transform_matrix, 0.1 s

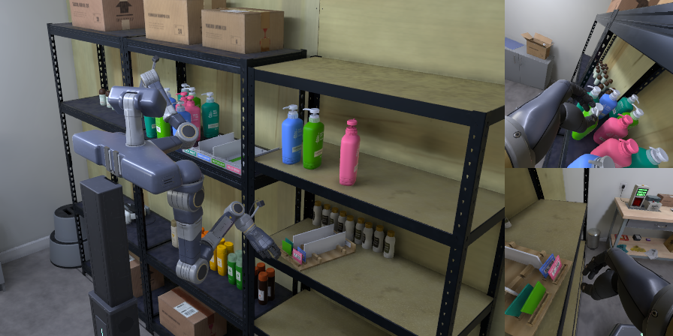R 462 -271 71, 51 -13 -85, -24 -97 0, 13, tips 15 33 125, 23 61 126, 6 61 125, -10 40 66, -22 39 59. L 501 549 608, 83 28 -48, 32 -95 0, 12, tips 15 -33 124, 24 -61 126, 6 -60 125, -9 -40 65, -21 -39 59. Base. Camera -835 -1480 1139, 65 67 -37, 72 -70 0
right matrix: 0.824 -0.243 0.512 0.462 -0.204 -0.970 -0.131 -0.271 0.529 0.004 -0.849 0.071; gripper: 0.013; thumb: 0.015 0.033 0.125; index: 0.023 0.061 0.126; middle: 0.006 0.061 0.125; ring: -0.010 0.040 0.066; little: -0.022 0.039 0.059
left matrix: 0.455 0.316 0.832 0.501 0.155 -0.949 0.276 0.549 0.877 0.004 -0.481 0.608; gripper: 0.012; thumb: 0.015 -0.033 0.124; index: 0.024 -0.061 0.126; middle: 0.006 -0.060 0.125; ring: -0.009 -0.040 0.065; little: -0.021 -0.039 0.059
base: 0.000 0.000 0.000

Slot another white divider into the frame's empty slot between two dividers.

right matrix: 0.824 -0.242 0.512 0.469 -0.203 -0.970 -0.131 -0.272 0.529 0.004 -0.849 0.074; gripper: 0.014; thumb: 0.015 0.032 0.125; index: 0.024 0.060 0.126; little: -0.021 0.039 0.059
left matrix: 0.455 0.316 0.832 0.500 0.155 -0.949 0.276 0.551 0.877 0.004 -0.481 0.607; gripper: 0.013; thumb: 0.015 -0.034 0.124; ring: -0.010 -0.040 0.065
